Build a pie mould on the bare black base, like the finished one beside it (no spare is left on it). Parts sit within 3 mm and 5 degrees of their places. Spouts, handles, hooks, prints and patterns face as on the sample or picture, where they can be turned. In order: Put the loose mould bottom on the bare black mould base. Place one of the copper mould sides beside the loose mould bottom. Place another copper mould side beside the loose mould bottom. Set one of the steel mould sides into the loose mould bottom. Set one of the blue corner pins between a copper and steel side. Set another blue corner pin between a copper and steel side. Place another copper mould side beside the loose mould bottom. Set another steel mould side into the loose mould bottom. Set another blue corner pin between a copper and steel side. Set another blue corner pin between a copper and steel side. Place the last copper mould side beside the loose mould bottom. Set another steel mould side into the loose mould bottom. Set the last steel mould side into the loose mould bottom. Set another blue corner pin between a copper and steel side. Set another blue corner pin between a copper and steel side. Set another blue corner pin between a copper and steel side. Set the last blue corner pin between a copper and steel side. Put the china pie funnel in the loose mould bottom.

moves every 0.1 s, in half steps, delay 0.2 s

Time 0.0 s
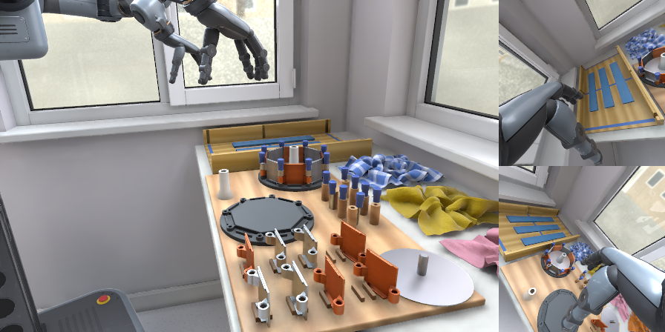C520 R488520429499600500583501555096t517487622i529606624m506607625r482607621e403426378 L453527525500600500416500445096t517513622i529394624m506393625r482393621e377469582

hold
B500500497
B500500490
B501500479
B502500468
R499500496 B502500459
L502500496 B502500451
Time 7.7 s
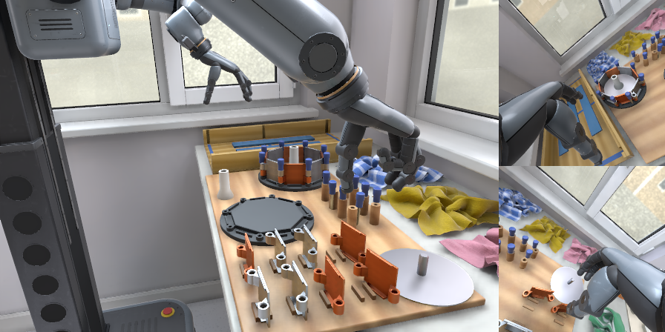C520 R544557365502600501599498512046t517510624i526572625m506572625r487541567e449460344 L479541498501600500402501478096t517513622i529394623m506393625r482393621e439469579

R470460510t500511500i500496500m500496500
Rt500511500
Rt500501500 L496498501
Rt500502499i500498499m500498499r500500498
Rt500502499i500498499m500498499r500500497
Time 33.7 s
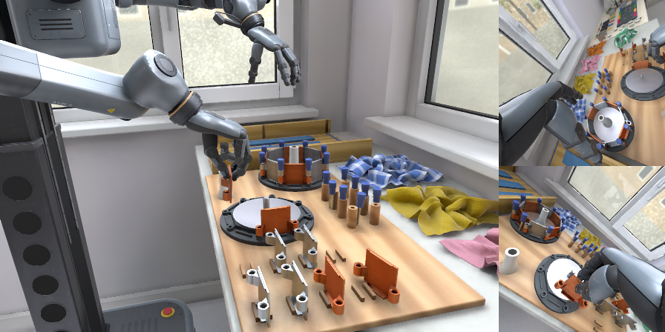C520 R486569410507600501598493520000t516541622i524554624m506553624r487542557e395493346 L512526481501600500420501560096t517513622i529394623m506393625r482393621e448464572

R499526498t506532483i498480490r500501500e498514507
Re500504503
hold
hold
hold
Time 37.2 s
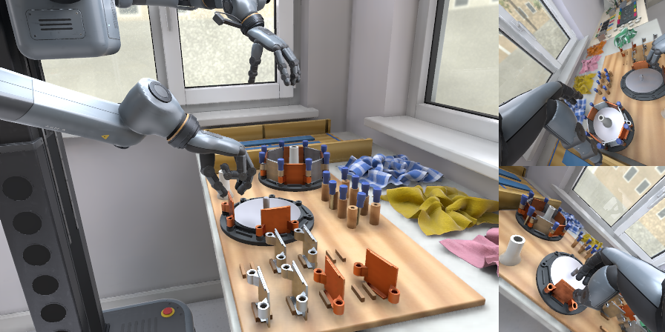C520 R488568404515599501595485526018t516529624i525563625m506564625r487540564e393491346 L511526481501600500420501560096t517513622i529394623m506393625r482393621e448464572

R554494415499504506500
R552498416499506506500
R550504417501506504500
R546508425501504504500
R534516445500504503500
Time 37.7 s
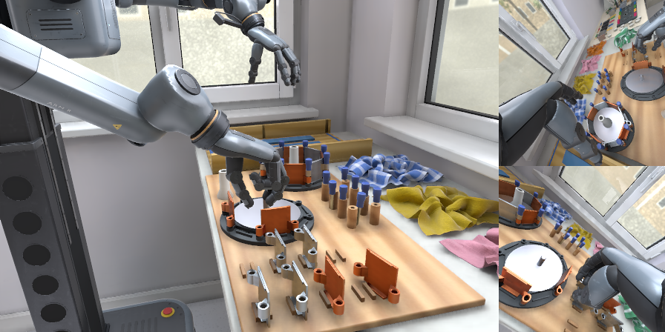C520 R502567382509600502597491522018t516529624i525563625m506564625r487540567e404479339 L512526481501600500420501560096t517513622i529394623m506393625r482393621e448464572

R521522464500504503500
R508516484
R502504496
hold
hold
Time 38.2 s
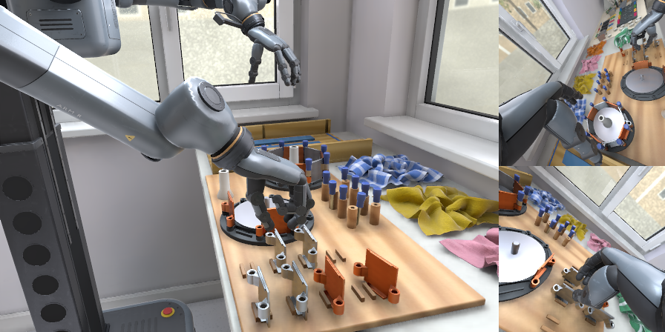C520 R507571373507600502598493519018t516529624i525563625m506564625r487540567e410477338 L512526481501600500420501560096t517513622i529394623m506393625r482393621e448464572

hold
hold
R500512500
R500522500e504514502
R498528501
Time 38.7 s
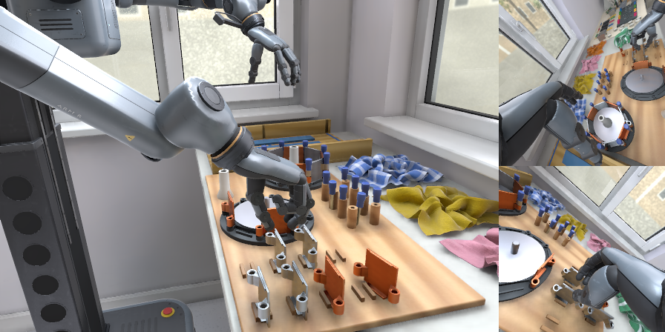C520 R507572373507600502598493520018t516529624i525563625m506564625r487540567e410478339 L512526481501600500420501560096t517513622i529394623m506393625r482393621e448464572

R500530500
R500528500
R500524500498500501500
R500512500
hold
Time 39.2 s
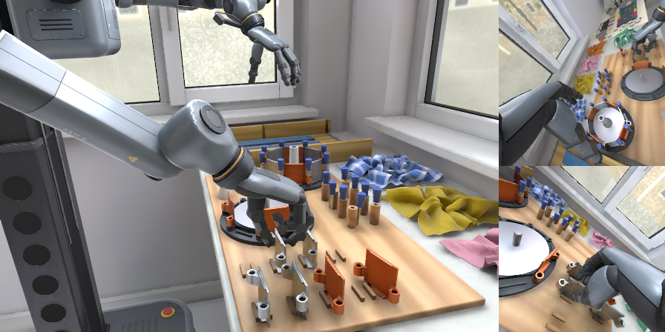C520 R507579373507600502598493520018t516529624i525563625m506564625r487540567e411485340 L512526481501600500420501560096t517513622i529394623m506393625r482393621e448464572

hold
Rt501504500i500498500m500497500
Rt501506500i500495500m500495500
Rm500495500
Rt500505500i500495500m500495500
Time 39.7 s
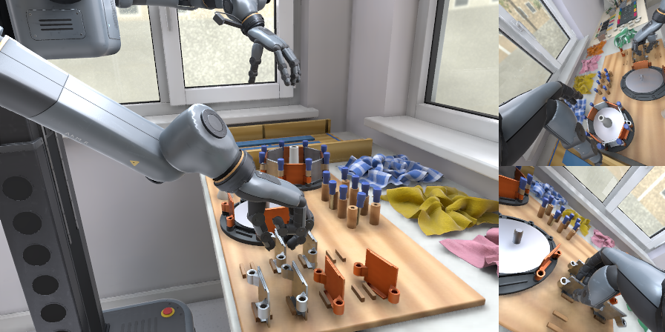C520 R507580373507600501598493520013t517532624i525562625m506561625r487540567e411485340 L512526481501600500420501560096t517513622i529394623m506393625r482393621e448464572

Rt500505500i500495500m500495500
Rt500505500i500495500m500495500
Rt500505500i499495500m500495500
Rt500507498i500497499m500497499
Rt502521491i499490496m500491495r500500498
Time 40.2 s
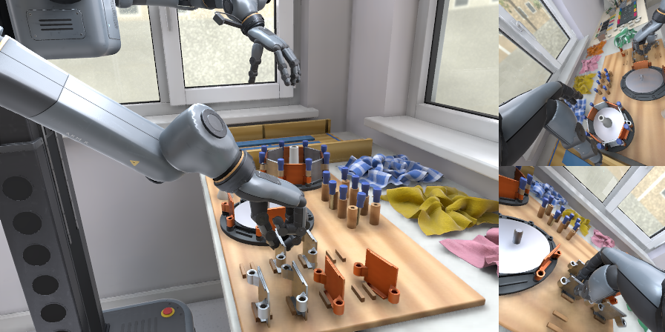C520 R507579373507600501598493520001t517538624i524555625m506555625r487540567e411485340 L512526481501600500420501560096t517513622i529394623m506393625r482393621e448464572

Rt505534481i499484491m500485490r500500497
R500498500t506536479i498481490m500483489
R498486501t506536480i498480490m500482489r500500497
R498468501r500500497
R500444500
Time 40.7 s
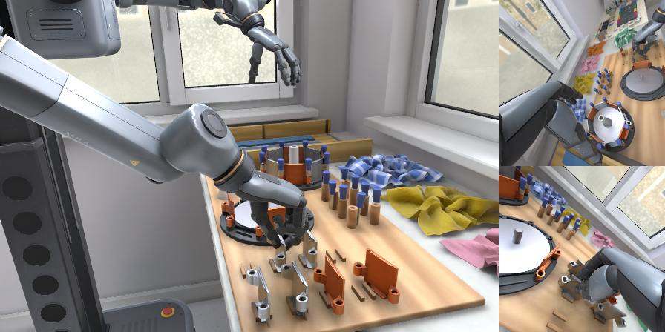C520 R507578373507600501598493520000t517541623i524555624m506554624r487540564e410484340 L512526481501600500420501560096t517513622i529394623m506393625r482393621e448464572

R500424500r500500497
R496426505500496500500
R494436509500490500500
R488456521500480500500r500501498
R483476530500470500500
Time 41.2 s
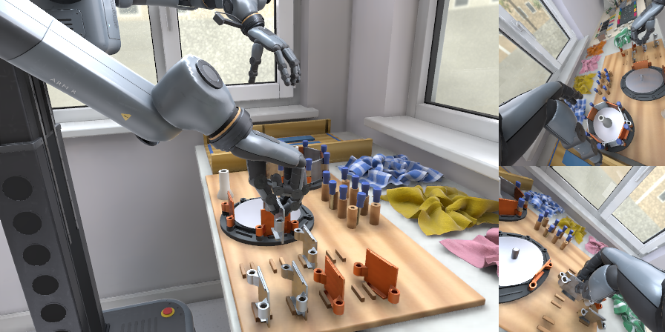C520 R506561374507600502597493523000t516541623i524555624m506554624r487540560e411466337 L512526481501600500420501560096t517513622i529394623m506393625r482393621e448464572

R478488534500466500500
R478494537498466501500r500501498
R478496534498466501500e517474502
R478498531500468500500e507490502
R478500534500468500500e500498500
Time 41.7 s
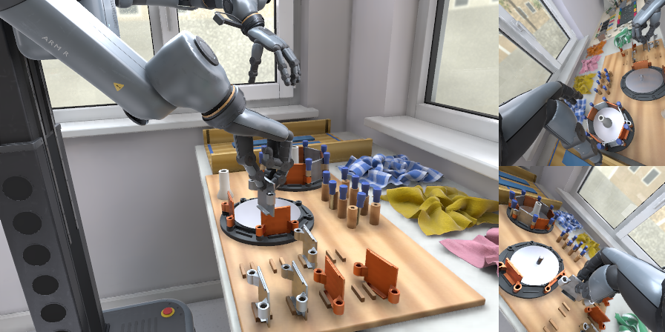C520 R501557383506600503586494551000t516541623i524555624m506554624r487542557e415456338 L512526481501600500420501560096t517513622i529394623m506393625r482393621e448464572

R475504536500466500500e508498501
R473506538501464502500e525488504
R476510538500464500500e539480506
R480522533500468500500e548488507
R484534525500476500500e546498505
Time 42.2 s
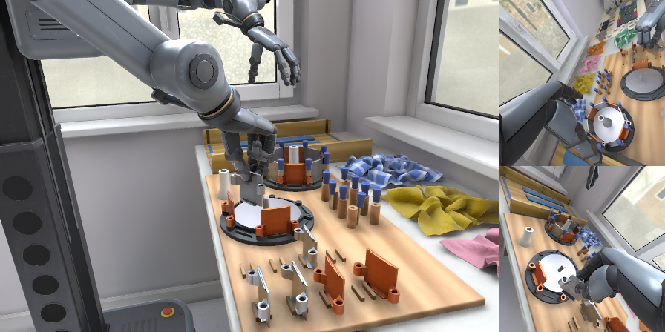C520 R494559393505600505563493577000t516541623i524555624m506554624r487542557e419454338 L512526481501600500420501560096t517513622i529394623m506393625r482393621e448464572

R492540516500486500500e550506507
R498542504e537514502
R499530498e516516498
Re507508500
hold
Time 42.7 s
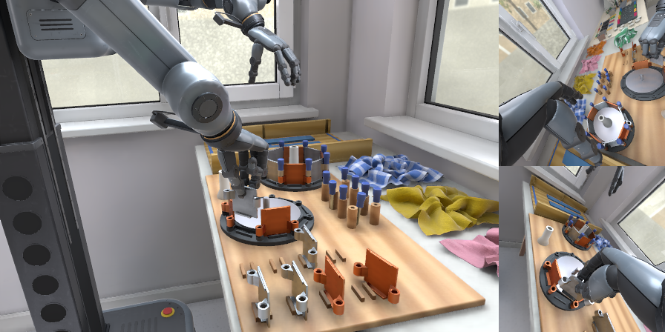C520 R492568396504600506556493583000t516541623i524555624m506554624r487542557e429455339 L512526481501600500420501560096t517513622i529394623m506393625r482393621e448464572

hold
R500500500
R503504500502496499500
R504506502504492499500
R502506506509490498500
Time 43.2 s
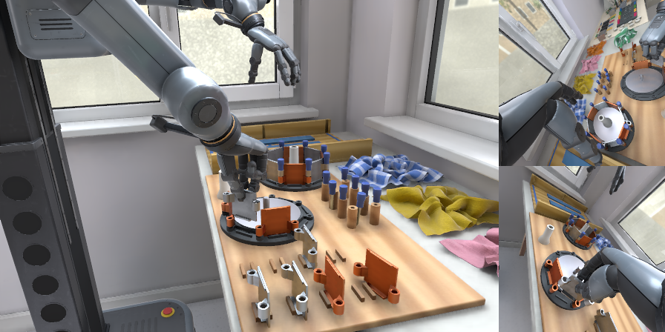C520 R492569396505600506555492583000t516541623i524555624m506554624r487542557e428458338 L512526481501600500420501560096t517513622i529394623m506393625r482393621e448464572

R500508503506492498500
R500510503
R501510502
R501510502
R500510500
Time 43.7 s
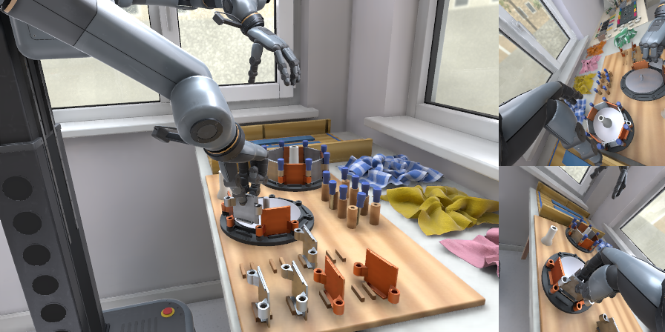C520 R493571397505599510550488586000t516541623i524555624m506554624r487542557e421469337 L512526481501600500420501560096t517513622i529394623m506393625r482393621e448464572

R499510498
R499512498
R500510500t507535481i498479490r500501500
R498510501
R501510502
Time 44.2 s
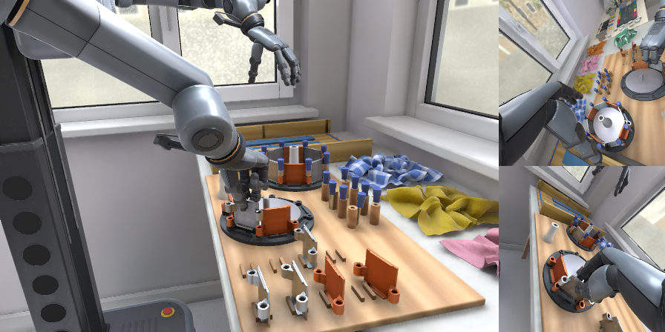C520 R493574397505599510550488586000t517541623i524555624m506554624r487542556e421472338 L512526481501600500420501560096t517513622i529394623m506393625r482393621e448464572

R501510502
R498512501
R500512500
R499508498
R499504498
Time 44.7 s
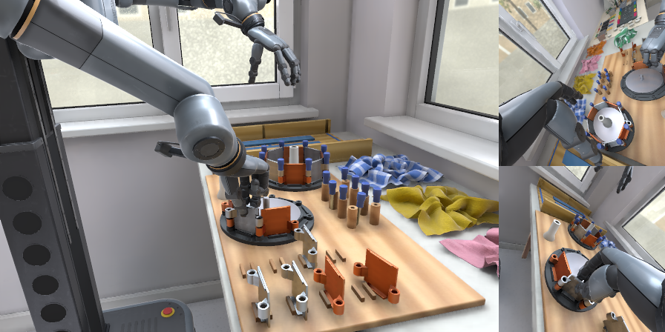C520 R493578397505599510550488586000t517541623i524555624m506554624r486543556e421475338 L512526481501600500420501560096t517513622i529394623m506393625r482393621e448464572

R499504498500500500500
hold
hold
Rt504520491i499488495m500490495
R499502498t500502500i500499500m500499500
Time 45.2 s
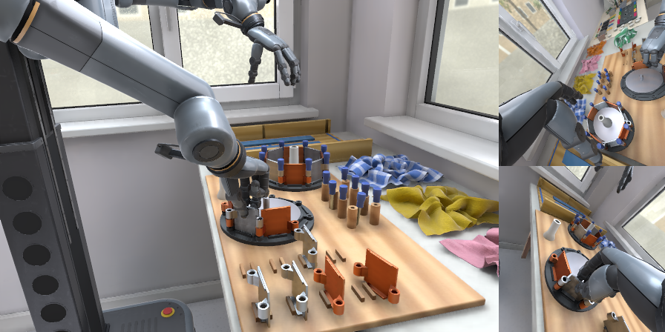C520 R493578397506599511550488586000t517541623i524555624m506554624r486543556e421475338 L511526481501600500420501560096t517513622i529394623m506393625r482393621e448464572

Rt500499500i500501500m500501500
R499502498t500499500i500502500m500502500
R499500498t500499499i500502499m500502499
R499494498t500498500i500502500m500502500
R500478500t500491500i501508500m500508500r500499503
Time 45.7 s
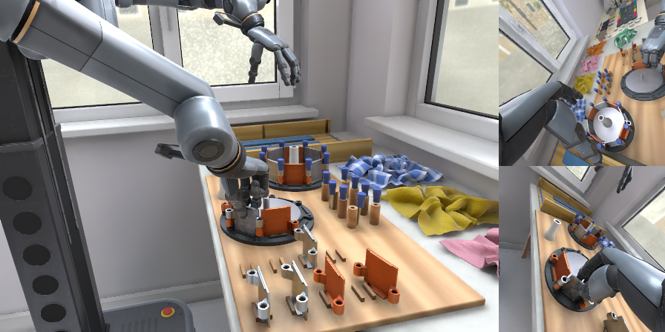C520 R493577397505599510550488586002t517538623i524557624m506557624r486543556e421475338 L512526481501600500420501560096t517513622i529394623m506393625r482393621e448464572

R504464502t500489500i501509500m500509500r500498506
R526456505500494500500t500492500i501506500m500507500r500497507e520476500
R553456508498488501500r500499506e530500503
R580468510497482502500r500500504e542540509
R593488510498480504500r500500503e555566516
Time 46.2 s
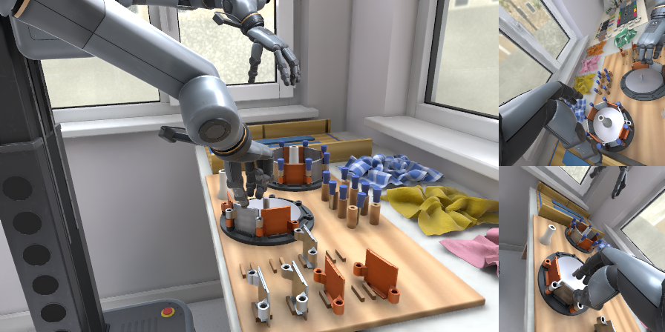C520 R499568397505599510547489588020t517529623i525566625m506565624r487540564e424471338 L511526481501600500420501560096t517513622i529394623m506393625r482393621e448464572

R601496512498480504500r500500502
R600500513498480504500
R601500514498478501500
R598498514498480501500
R598498514498480501500
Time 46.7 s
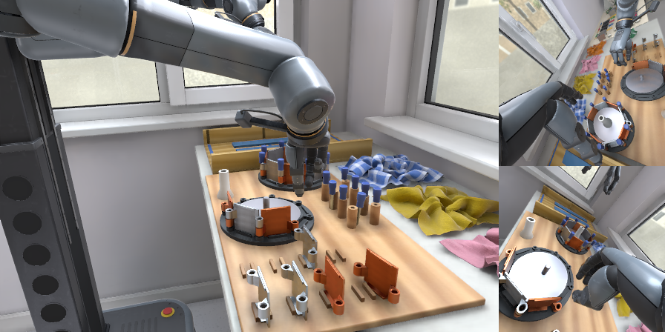C520 R525567400499600509528492596021t517528623i525565625m506565624r487540567e443491346 L512526481501600500420501560096t517513622i529394623m506393625r482393621e448464572

R594500512497480502500
R580500510497484502500
R563498510498488501500
R534498505
R510498500499498498500
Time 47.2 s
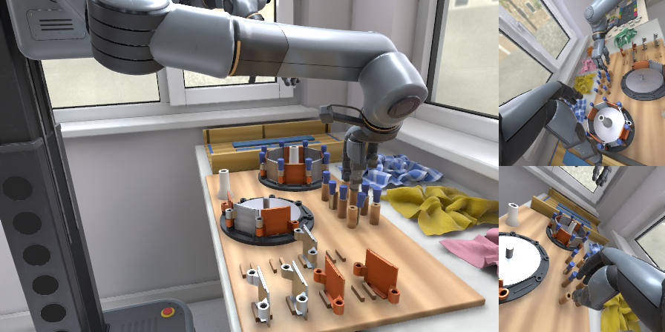C520 R548568404495600507512494599021t517528623i525565625m506565624r487540567e467498365 L512526481501600500420501560096t517513622i529394623m506393625r482393621e448464572

R499500496
hold
R500502497
R502514499
R502528503500500503500
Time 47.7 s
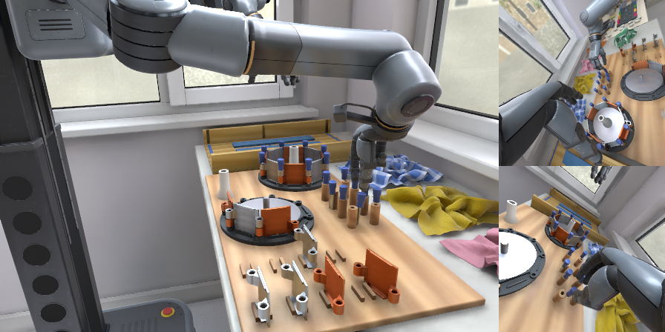C520 R549568403496600506511494599021t517528623i525565625m506565624r487540567e468498367 L512526481501600500420501560096t517513622i529394623m506393625r482393621e448464572

R501534502
R501530502498500501500
R500518500
hold
hold
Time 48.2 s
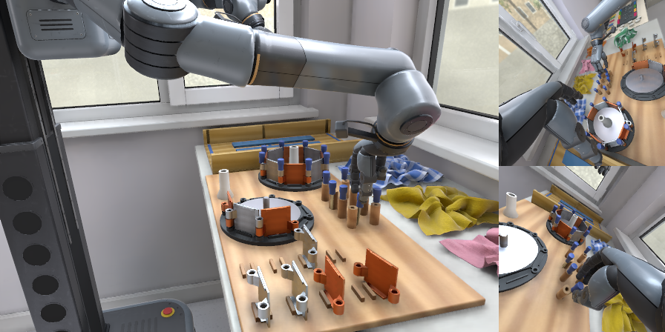C520 R550575403494600506511495599021t517528623i525565625m506565624r487540567e470501371 L512526481501600500420501560096t517513622i529394623m506393625r482393621e448464572

hold
Rt500502500i500497500m500498500
Rt500504500i500495500m500496500
Ri500495500m500495500
Rt500504500i499495500m500495500
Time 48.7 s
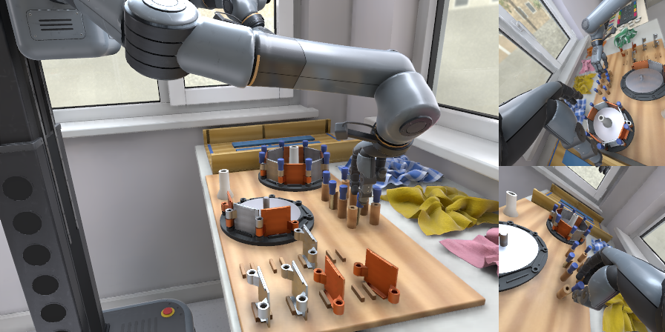C520 R550575403494600506511495599015t517530623i525562625m506563624r487540567e470501371 L512526481501600500420501560096t517513622i529394623m506393625r482393621e448464572

Rt500504500i499495500m500495500
Ri499495500m500495500
Rt501500500i500499500m500499500
Rt502514495i499493497m500494497r500500499
Rt504529488i499486494m500488493r500500497
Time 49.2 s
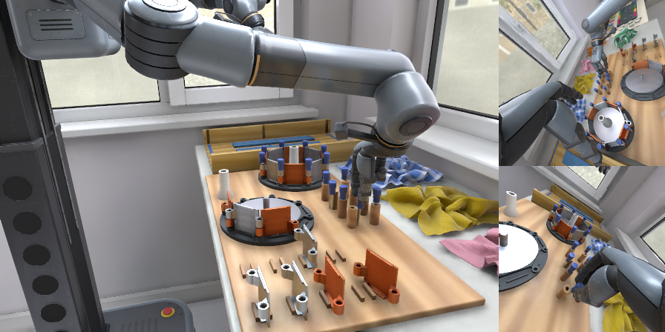C520 R550575403494600506511495599009t517532624i524558625m506558625r487540567e470501371 L512526481501600500420501560096t517513622i529394623m506393625r482393621e448464572

Rt505537481i498481491m500483490
Rr500500497
R498486501i498480491m500482490r500500497
R498470501r500500497
R499448498r500500497e492476473
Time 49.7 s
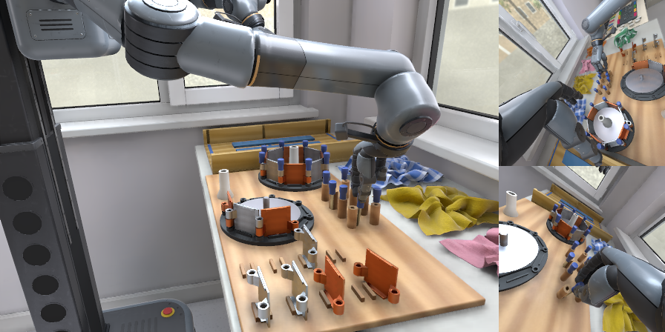C520 R550574404494600506511495599005t517536622i524557624m506558624r487540563e470500370 L512526481501600500420501560096t517513622i529394623m506393625r482393621e448464572

R493432498500502500500
R469430488500508497500t504534483r500501497
R438440481500514497500
R412456476500516497500
R401472474502518496500r500501498
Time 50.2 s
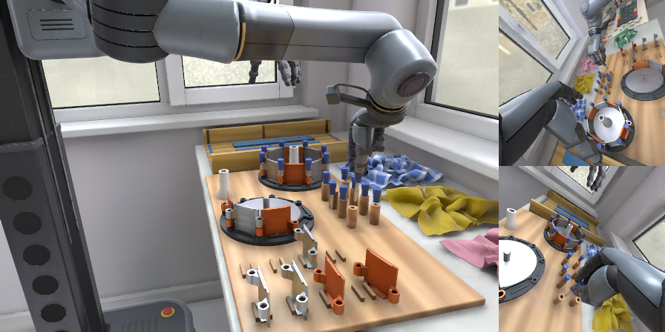C520 R543558401496600505517495598005t517536622i524557625m506558624r487541558e460493356 L512526481501600500420501560096t517513622i529394623m506393625r482393621e448464572

R398480474503520498500e402428433
R401484474503518498500e413408448
R417488480503514498500e435404466
R431492484502512499500e453414480
R436494485502512499500e454436489 Le502498499
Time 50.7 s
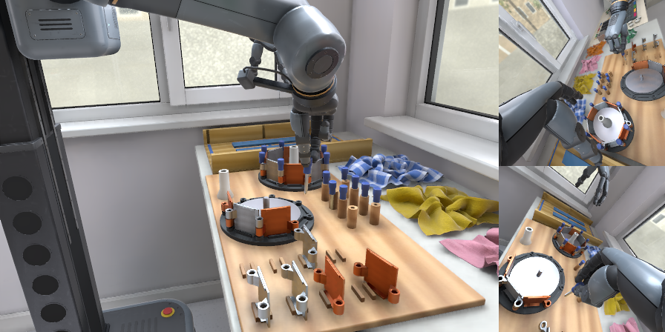C520 R517552394501600508533492594005t517536622i524557625m506558624r487542556e435471340 L511526481501600500420501560096t517513622i529394623m506393625r482393621e448464572

R431502484502512499500e432476489 Le502498499
R424512479502514499500e410508490 Le500502500
R433520478502512499500e424512492
R464534485e473506498
R491536494e502510499
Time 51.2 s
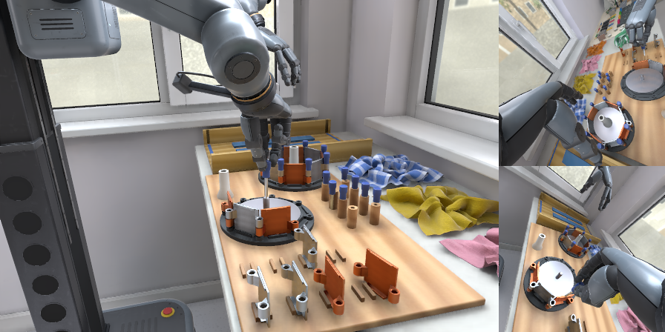C520 R499553390504600509544490589005t517536622i524557625m506558624r487542556e417464337 L511526481501600500420501560096t517513622i529394623m506393625r482393621e448464572

Re507506500
R503506500
hold
hold
hold
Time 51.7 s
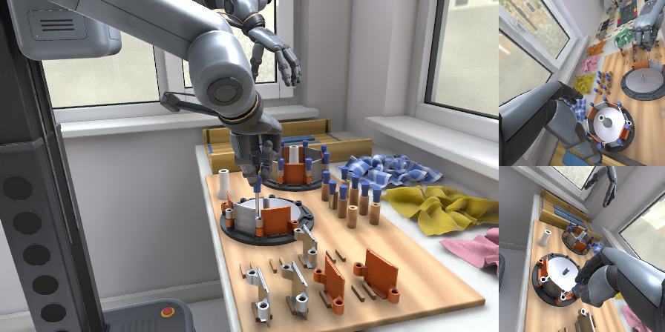C520 R498558390504600509544490589005t517536622i524557625m506558624r487542556e417466337 L512526481501600500420501560096t517513622i529394623m506393625r482393621e448464572

hold
R502504503
R504506505
R502508503
R501510502502502499500
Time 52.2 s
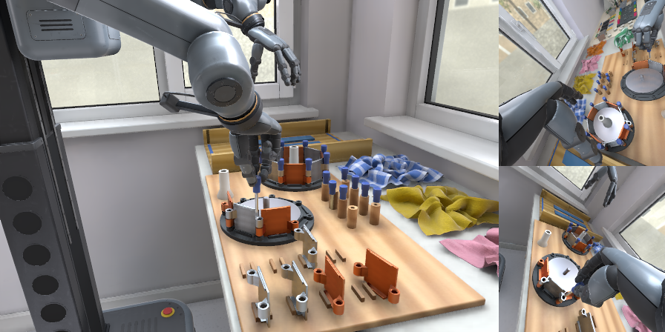C520 R498559390504600509544490589005t517536622i524557625m506558624r487542556e418466337 L512526481501600500420501560096t517513622i529394623m506393625r482393621e448464572

R500510500
R500510500
R500512500
R502512499
R500512500
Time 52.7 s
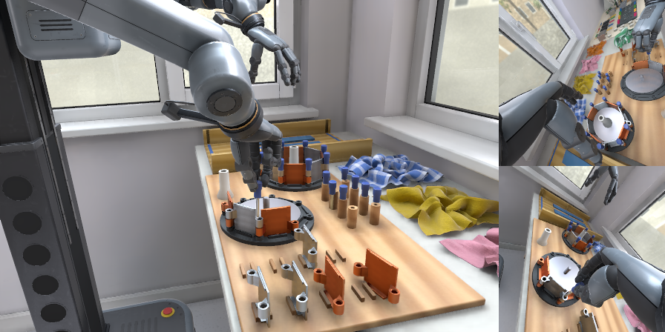C520 R498562390504599510545490589005t517536622i524557625m506558624r487542556e419468337 L512526481501600500420501560096t517513622i529394623m506393625r482393621e448464572

R500510500
R498510501
R498510501
R500510500
R500510500
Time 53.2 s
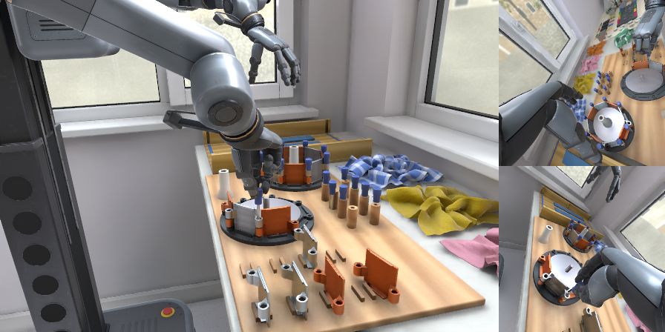C520 R498565390504599509545490589005t517536622i524557625m506558624r487542556e420470337 L512526481501600500420501560096t517513622i529394623m506393625r482393621e448464572

R500512500
R500510500
R500510500
R500512500
R500510500
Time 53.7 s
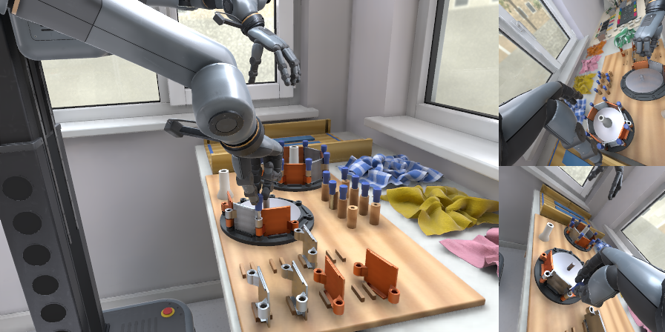C520 R498568390504599509545490589005t517536622i524557625m506558624r487542556e420472338 L512526481501600500420501560096t517513622i529394623m506393625r482393621e448464572

R500510500e506502501
R500510500
R500512500
R499512498
R500510500
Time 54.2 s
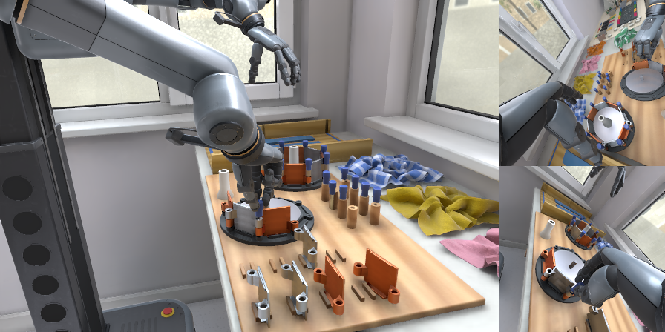C520 R499571390504599509545490589005t517536622i524557625m506558624r487542556e421474338 L512526481501600500420501560096t517513622i529394623m506393625r482393621e448464572

hold
R497504500
hold
hold
Rt503524490i499486494m500486493r500501500
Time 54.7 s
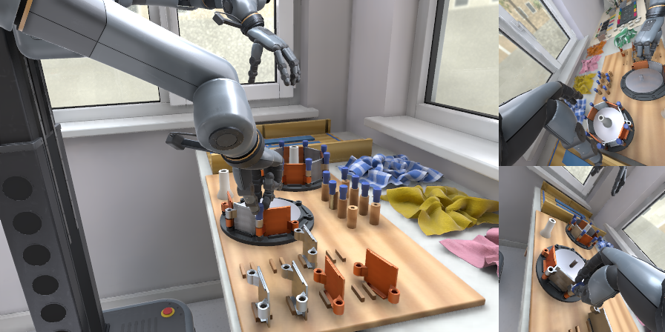C520 R499572390505599510545489589005t517536622i524557624m506558624r487542556e421475338 L511526481501600500420501560096t517513622i529394623m506393625r482393621e448464572

R497502500t501507498i500496499m500496498r500501500
Rt500499500i500501500m500501500r500499500
R500502500t500499500i500502500m500502500r500499500
R500500500t500499500i500502500m500502500
R500494500t500499500i500502500m500502500
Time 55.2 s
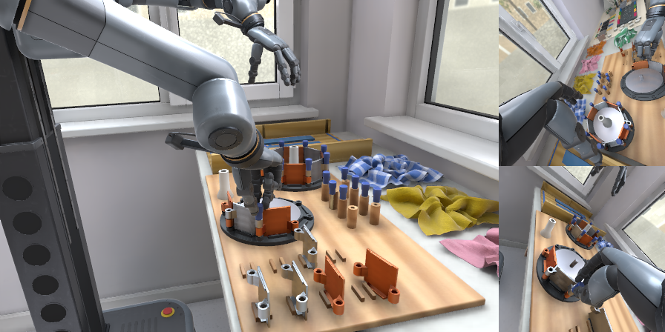C520 R498572390505599509545489589009t517534623i525558625m506560624r487542556e421475338 L511526481501600500420501560096t517513622i529394623m506393625r482393621e448464572

R501476502t500494500i501507500m500506500r500500502
R508460507t500493500i501508500m500507500r500499505
R532458526500506500500t500495500i501505500m500504500r500499505e527470500
R562466546502512499500t500499500r500499506e556482505 Le498500501
R582480559503516498500r500499505
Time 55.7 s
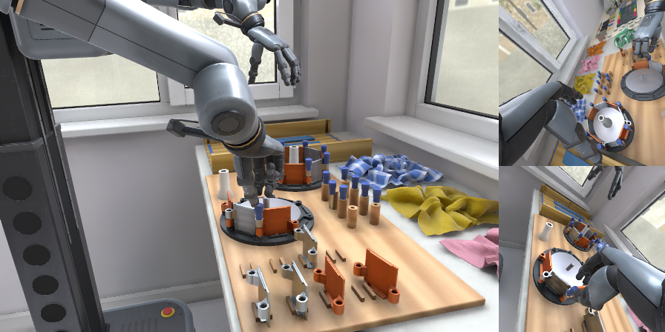C520 R501565393505599509546490588023t516527623i525566625m506567624r487541561e423470338 L511526481501600500420501560096t517513622i529394623m506393625r482393621e448464572

R590492563504516499500r500500504
R590498563504516499500t500500501r500500503
R586500565504516499500
R584504565505516496500
R578512561505516496500
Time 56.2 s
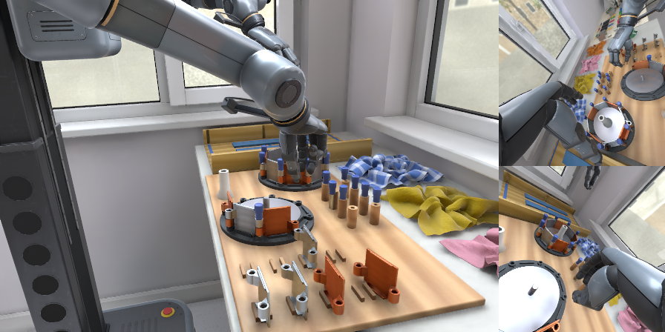C520 R527563411507599512560486579022t516528624i525566625m506566624r487540567e440481342 L512526481501600500420501560096t517513622i529394623m506393625r482393621e448464572

R562522546503512498500
R539528528502508499500
R517520512
hold
R499500498
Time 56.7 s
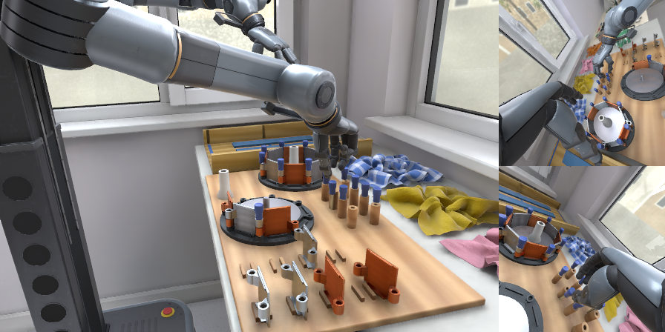C520 R539567420508599513565484574022t516528624i525566625m506566624r487540567e448496351 L512526481501600500420501560096t517513622i529394623m506393625r482393621e448464572

hold
R500504500
R500516500
R497528500
R498532501
